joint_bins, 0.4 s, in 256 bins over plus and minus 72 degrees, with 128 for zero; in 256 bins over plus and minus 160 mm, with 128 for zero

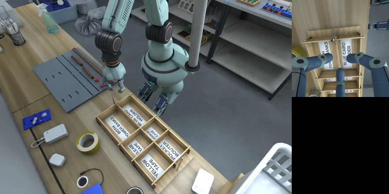R joints -18 2 121 -4 48 -124, 341 113 196, 0 0 -100, -82 57 0, 31, tips 0 -26 144, 20 11 143, -19 11 143. Torso joints 199. Base. Camera 604 620 810, -41 -47 -78, -75 66 0

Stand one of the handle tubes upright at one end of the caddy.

146 123 131 132 130 157 100 128 126 128 131 130 128 125 130 128 128 128 128 128
